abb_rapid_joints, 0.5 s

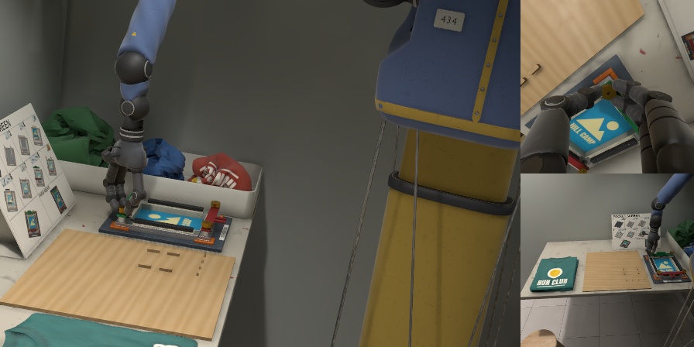R joints 44 100 -101 108 -33 -8 -155, 255 -763 73, 0 0 -100, -38 -92 -1, 14, tips 0 -20 176, 15 17 177, -15 17 178. Torso joints 946. Camera 2032 233 803, -90 -33 -28, -38 91 15
MoveAbsJ [43.7,100.2,-100.9,108.2,-33.1,-8.0,-154.6], vmax, fine, tool0;
g_MoveTo 14.4;
Set_thumb [0.0,-19.6,176.3];
Set_index [15.2,17.2,177.4];
Set_middle [-15.2,17.2,177.5];
Set_torso [945.7];

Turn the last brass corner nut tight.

MoveAbsJ [46.9,100.5,-103.0,108.1,-34.1,-8.0,-100.1], vmax, fine, tool0;
g_MoveTo 0.0;
Set_thumb [0.0,-8.5,172.3];
Set_index [15.2,10.2,175.3];
Set_middle [-15.2,9.3,175.5];
Set_torso [943.3];
